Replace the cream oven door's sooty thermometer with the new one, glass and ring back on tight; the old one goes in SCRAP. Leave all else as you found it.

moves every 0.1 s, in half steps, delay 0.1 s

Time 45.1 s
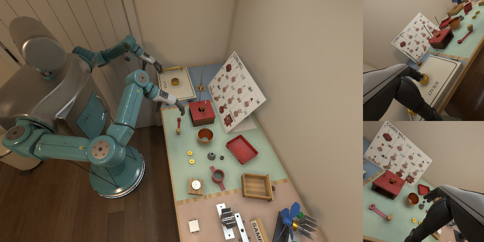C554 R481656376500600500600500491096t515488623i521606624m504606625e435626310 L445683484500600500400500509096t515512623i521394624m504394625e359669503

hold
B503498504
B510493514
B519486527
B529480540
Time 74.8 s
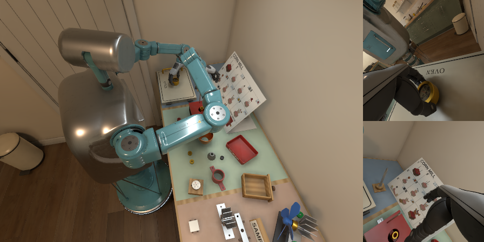C554 R528656422500600500588500547096t515488623i521606624m504606625e526626341 L482708489500600500551500586052t515487624i522420625m504420625e437641481

L499500498500390500500t502483498i499511499m500507499
L499500498500386500500e392496544
L500500500500386500500
L500500500499386498500m501506499
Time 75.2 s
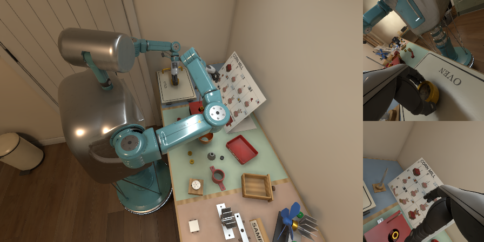C554 R528656422500600500588500547096t515488623i521606624m504606625e526626341 L482708489499600501473499596051t515486624i521420625m503420625e416640489

L500500500499386498500e386480519
L500500500499388498500
L502500499499404498500
L500500500499422498500
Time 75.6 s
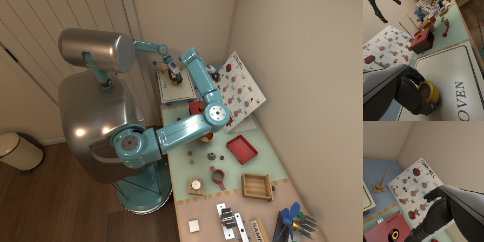C554 R528656422500600500588500547096t515488623i521606624m504606625e526626341 L482708489499600500413499550051t515486624i521420625m504420625e397636492

L501500502500430500500
L502500499500432500500
L502500499499434498500
L502500499499436498500
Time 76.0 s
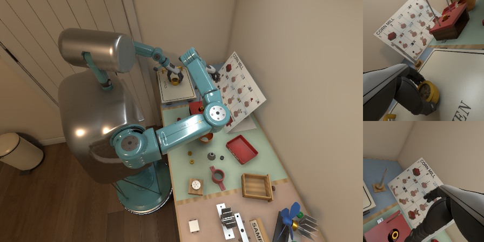C554 R528656422500600500588500547096t515488623i521606624m504606625e526626341 L482708488500600500400499504051t515486624i521420625m504420625e391634492

L502502499500436500500
L503502501500426500500
L503500501500416500500
L503500503500406500500e542516501
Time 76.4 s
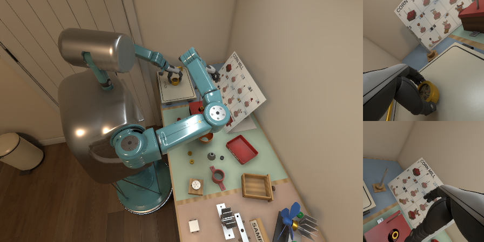C554 R528656422500600500588500547096t515488623i521606624m504606625e526626341 L482708488499600500411499454051t515486624i521420625m504420625e393636492

L503500503500396500500
L503500503502388499500
L501500504502384499500e594528487
L501500504500384500500
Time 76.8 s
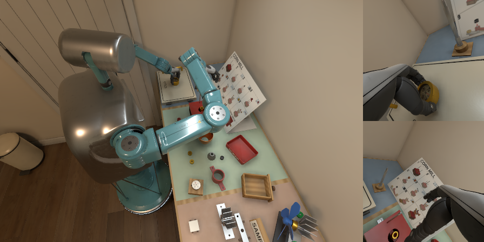C554 R528656422500600500588500547096t515488623i521606624m504606625e526626341 L482708489500600500469500405051t515487624i521421625m504421625e408641491

L501500504501384502500
L501500502501404502500e576522474
L501500502501448502500
hold
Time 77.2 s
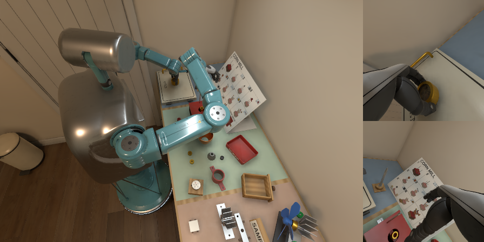C554 R528656422500600500588500547096t515488623i521606624m504606625e526626341 L483708489501600500531500405051t514487624i521421625m504421625e422645486

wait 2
Lt502486498i500508499m500504499
L501500502500504500500t501495500i500503500m500502500
L501500502500510500500t500501500i500499500m500499500
L500500500499522503500t500501500
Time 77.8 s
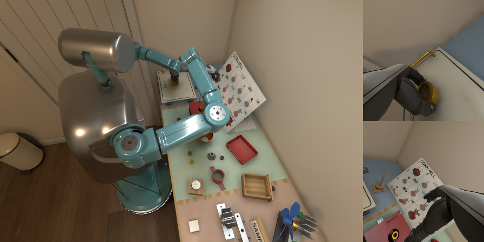C554 R528656422500600500588500547096t515488623i521606624m504606625e526626341 L483708489501600500530500405053t514488624i521421626m504421626e422645487

L500500500499558503500t500501500i500498500m500498500
L500502500500592500500t500502500i500498500m500497500
L497500499500610500500t500505500i500494500m500494500e411470524
L497500497500614500500t500505500i500494500m500494500
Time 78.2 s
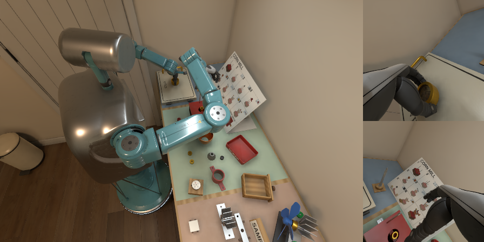C554 R528656422500600500588500547096t515488623i521606624m504606625e526626341 L483708489500600500483500401058t514491624i521418626m504418626e409641490

L499500496498614501500t501503500
L499502498498612501500t501500500
L497500499500602500500e440472502
L498500501499590498500
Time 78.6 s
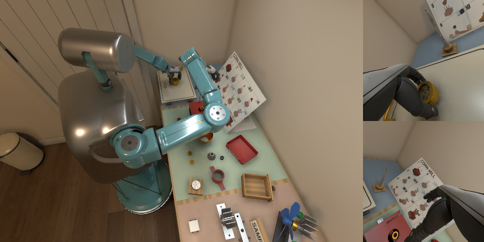C554 R528656422500600500588500547096t515488623i521606624m504606625e526626341 L482708488499600500417499444066t515494624i521413626m504413626e394636492

L500498500497582499500
L499500503497572499500
L499498503499566498500e507486502
L499500503502564499500
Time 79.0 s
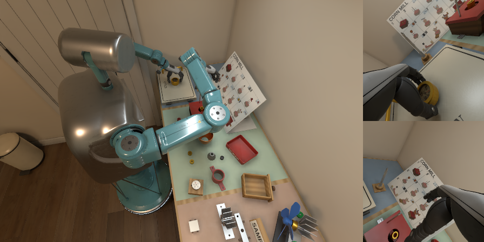C554 R528656422500600500588500547096t515488623i521606624m504606625e526626341 L482708488499600499400499497066t515494624i521413626m504413626e391633492

L500498500502566499500
L499500498500568500500
L499500498498570501500
L499500498498580501500e554514500
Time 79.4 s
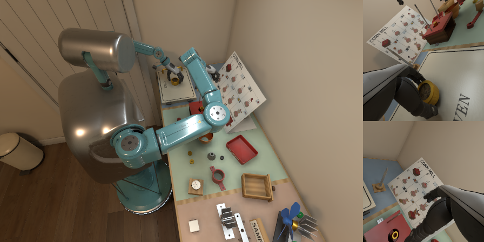C554 R528656422500600500588500547096t515488623i521606624m504606625e526626341 L482708489500600500410499543066t515494624i521413626m504413626e397634492

L499500498500596500500
L500500500500608500500
L500500500500614500500e611516480
L500500500500616500500
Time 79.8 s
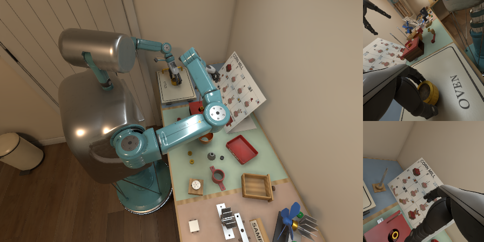C554 R528656422500600500588500547096t515488623i521606624m504606625e526626341 L482708489500600500458500591066t515494624i521413626m504413626e415638490

L501498502502614499500
L499502503503614501500
L499502503503614501500e594498453
L501500502503594501500
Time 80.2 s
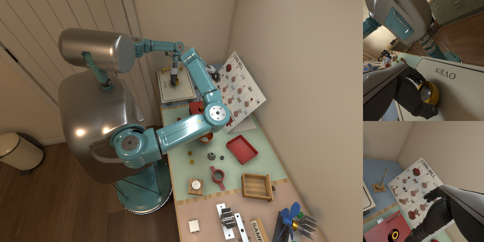C554 R528656422500600500588500547096t515488623i521606624m504606625e526626341 L481708489501600499538500593066t515494624i521413626m504413626e436640482

L501498502503552501500
hold
hold
hold
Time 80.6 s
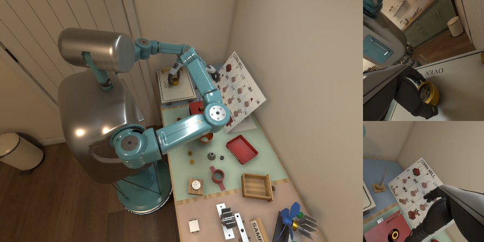C554 R528656422500600500588500547096t515488623i521606624m504606625e526626341 L481708489500600499566500575066t515494624i521413626m504413626e440639480

Lt500498500i500502500m500502500
L500500500500498500500t500495500i500504500m500505500
Lt500495500i500504500
L500500500500498500500t500495500i500505500m500505500
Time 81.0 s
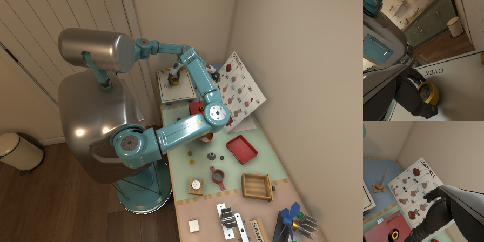C554 R528656422500600500588500547096t515488623i521606624m504606625e526626341 L482708489500600500565500576060t515491624i521416626m504416626e440639480

L500500500500498500500t500496500i500505500m500505500
L500500500500496500500t500496500i500505500m500505500
L500500500500494500500t500501500i500505500m500501500
L500500500500484500500t500497500i500502500m500502500
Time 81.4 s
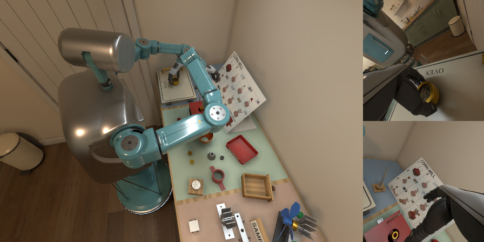C554 R528656422500600500588500547096t515488623i521606624m504606625e526626341 L481708489500600500564500577054t515489624i521420626m504420626e440639480

L500500500500448500500t501490499i500505499m500504499
L500500500500410500500t501483498i499508498m500506498
L500500500500390500500i499510498e411496545
L500500500500386500500t502483498i499511499m501507499
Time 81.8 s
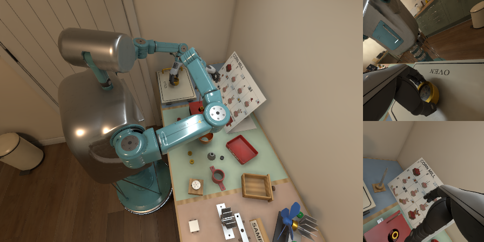C554 R528656422500600500588500547096t515488623i521606624m504606625e526626341 L482708489500600500524500597051t515487624i522421625m504420625e428639486

L500500500500386500500m501508499
L500500500499384498500e384482530
L500500500499384498500
L500500500499388498500
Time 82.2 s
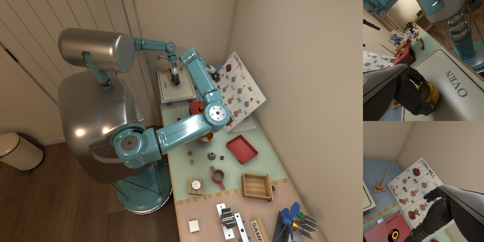C554 R528656422500600500588500547096t515488623i521606624m504606625e526626341 L482708488499600501445499584051t515487624i522421625m504420625e405636492

L501500502499406498500e432474505
L501500502499424498500
L501500502500434500500
L500500500500438500500
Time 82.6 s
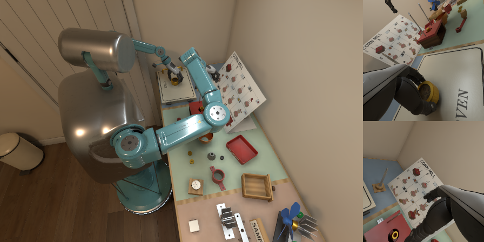C554 R528656422500600500588500547096t515488623i521606624m504606625e526626341 L482708488500600500406500534051t516487624i522421625m504421626e395632492

L500500500500440500500e485482500
L500500500500442500500
L500500500500442500500
L500502500500436500500
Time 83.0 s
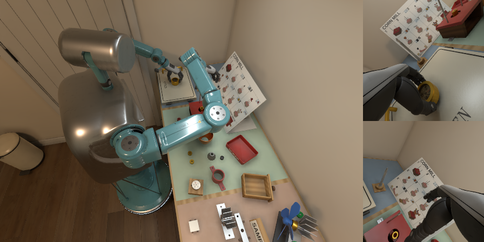C554 R528656422500600500588500547096t515488623i521606624m504606625e526626341 L482708488500600500400500492051t516487624i522421625m504421626e392630492

L500500500500424500500
L501500502500414500500
L501500502500402500500e552514500
L501500502500392500500
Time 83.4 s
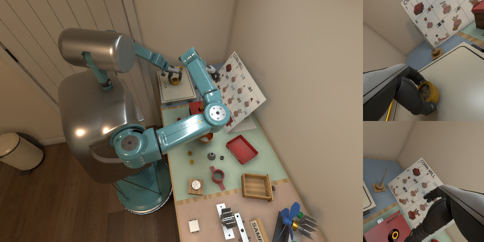C554 R528656422500600500588500547096t515488623i521606624m504606625e526626341 L482708489500600500420500441051t516487624i522421625m504421626e398633492

L503500501500386500500
L501500502500386500500e598518486
L501500502501386502500t499484498
L501500502501388502500
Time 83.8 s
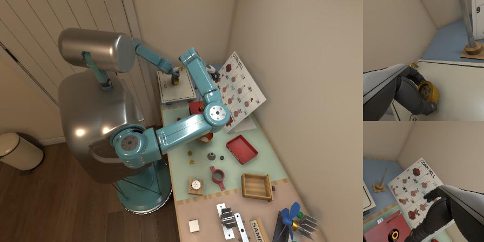C554 R528656422500600500588500547096t515488623i521606624m504606625e526626341 L482708489501600500487500401051t516487624i522421625m504421626e417637490

L500496500501422502500
L497492499500466500500
L500492500500492500500
L500496500
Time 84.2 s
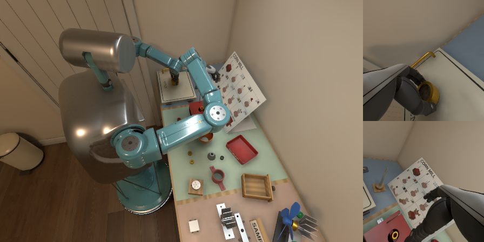C554 R528656422500600500588500547096t515488623i521606624m504606625e526626341 L482707489500600500532500405051t515487624i522422625m504421626e424640487

hold
hold
hold
L498480501
